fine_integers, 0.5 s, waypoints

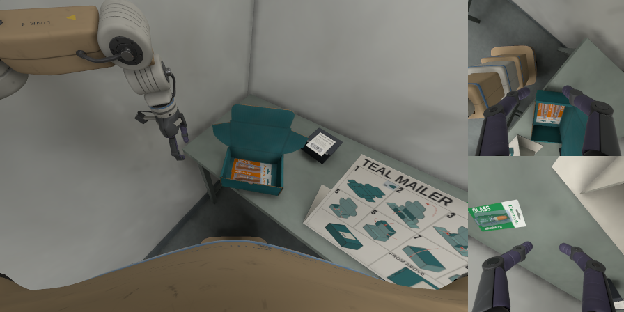R 221 -692 121, 21 -6 -98, -4 100 -7, 44, tips 0 -31 146, 0 30 146. L 399 160 205, 0 -3 -100, 100 0 0, 53, tips 0 35 146, 0 -34 146. Base. Head 0 55. Camera 88 -3 604, 57 0 -82, 0 -100 0
22120,-69233,12070,-685,29252,-949,4365,0,-3052,14598,0,2973,14632,39872,16002,20548,22083,22026,-368,5319,0,3532,14578,0,-3446,14644,0,0,0,-11,9606

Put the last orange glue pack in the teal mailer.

12216,-76596,10663,2460,29054,-816,4710,0,-3139,14598,0,3143,14632,39894,15972,20544,22082,22020,-371,5368,0,3558,14581,0,-3482,14649,13,2,1,-7,9607
